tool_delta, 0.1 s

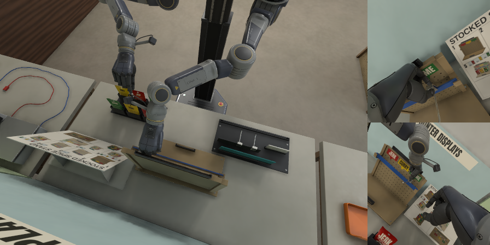R -216 577 441, -3 91 -42, -6 -42 -91, 5, tips 15 32 125, 16 61 125, 6 44 75, -10 40 66, -21 39 60. L -131 638 197, -6 99 -12, 23 13 96, 0, tips 15 -35 124, 16 -56 125, 7 -45 63, -10 -43 56, -22 -42 51. Base. Camera 874, 0 90 44, 100 0 0

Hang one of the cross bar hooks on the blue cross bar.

R500500500500500500501t500500500i499500500m500500500r500500500l500500500 L500498504500500500499t502481493i503518493m500500500r500500500l500500500 B500500500
